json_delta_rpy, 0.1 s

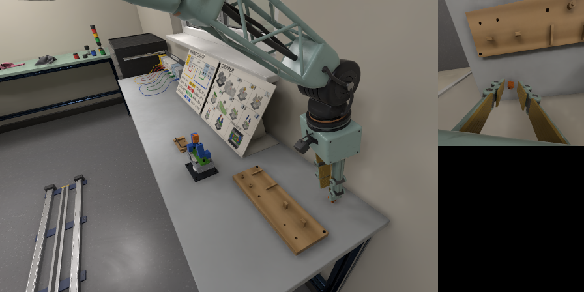R 1146 -97 65, 23 -6 -97, 27 96 0, 39. Base. Camera 695 -369 557, 32 75 -58, 89 -44 -8

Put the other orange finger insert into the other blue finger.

{"arm": {"position": {"x": 0.2, "y": 0.3, "z": -5.8}, "grip": 0.18}}
